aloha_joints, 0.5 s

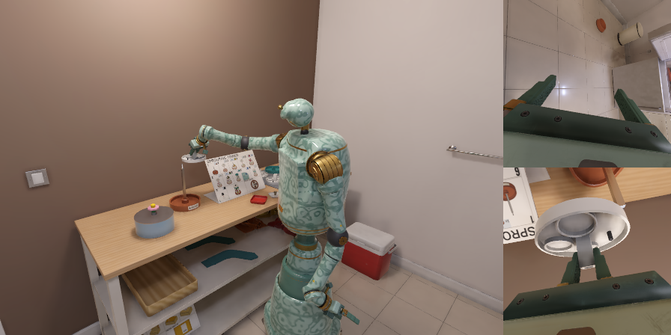R joints 75 57 -53 93 79 -128 118, 558 -506 1194, 39 -59 -70, 83 56 -1, 24. L joints -15 2 3 46 12 -94 61, -77 325 589, -75 26 -60, -18 80 57, 110. Torso joints 407. Base. Camera 555 1175 1621, -20 -93 -30, -98 21 0
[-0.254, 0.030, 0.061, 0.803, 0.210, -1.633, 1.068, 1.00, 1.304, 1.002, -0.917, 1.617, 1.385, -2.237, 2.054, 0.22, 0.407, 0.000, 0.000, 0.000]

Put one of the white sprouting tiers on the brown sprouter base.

[-0.254, 0.030, 0.061, 0.802, 0.210, -1.632, 1.068, 1.00, 1.392, 0.753, -0.956, 1.307, 1.216, -2.141, 1.937, 0.00, 0.407, 0.000, 0.000, 0.000]
